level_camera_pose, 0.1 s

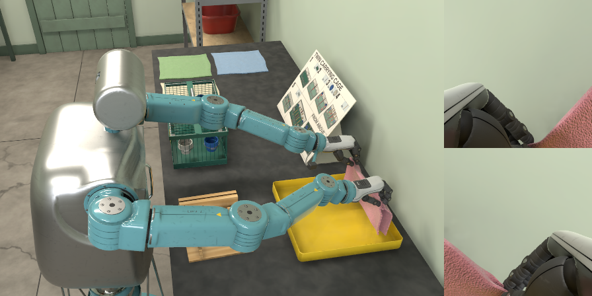R 459 906 942, 59 80 12, 78 -60 16, 2, tips 16 35 125, 22 52 126, 9 52 126. L 429 908 1131, 60 80 7, -79 60 -10, 0, tips 15 -33 125, 21 -48 125, 3 -45 125. Base. Camera 1855, 0 60 80, 100 1 0
R615726486559580512578440516002t500500500i500500500m500500500 L607727533560580507421560490000t500500500i500500500m500500500 B500500500

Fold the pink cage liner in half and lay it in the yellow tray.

R617730486560579512578439515000t504536482i496472486m497487493 L609730533561579507421561490000t505462482i496522488m502511494
